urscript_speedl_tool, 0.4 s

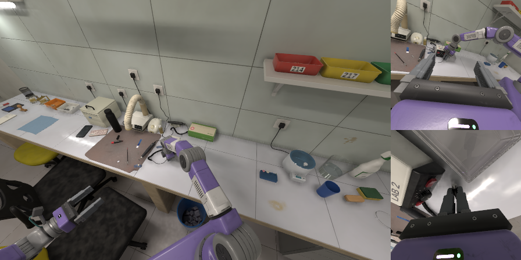R -197 874 578, -11 99 13, 50 17 -85, 11. L -427 609 218, 58 7 81, 81 -20 -55, 94. Camera 906, 0 71 71, 100 0 0

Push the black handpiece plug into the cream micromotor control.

speedl(in_tool([0.014, -0.008, 0.011, 0.05, -0.15, -0.72]), a=5) # right
rq_move(255) # right
speedl(in_tool([0.000, 0.000, 0.000, 0.00, 0.00, 0.00]), a=5) # left
rq_move(0) # left
